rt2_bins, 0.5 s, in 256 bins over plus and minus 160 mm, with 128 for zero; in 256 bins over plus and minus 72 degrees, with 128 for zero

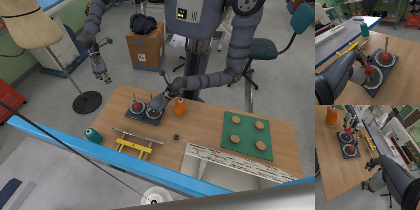R 450 -330 171, 0 0 -100, 57 82 0, 42, tips 15 18 124, 24 75 125, 6 75 125, -10 40 66, -22 39 60. L 433 -23 87, -12 -39 -91, -95 30 0, 26, tips 15 -26 124, 24 -67 125, 6 -67 125, -10 -43 56, -22 -42 51. Base. Camera 804 303 758, -47 -37 -80, -55 83 -6

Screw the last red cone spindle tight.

0 128 128 128 128 128 128 144 128 128 128 128 128 128 128 128 128 128 128 128 128 128 128 128 128 127 128 128 128 225 127 128 128 128 128 128 128 128 128 128 128 128 128 128 128 128 128 128
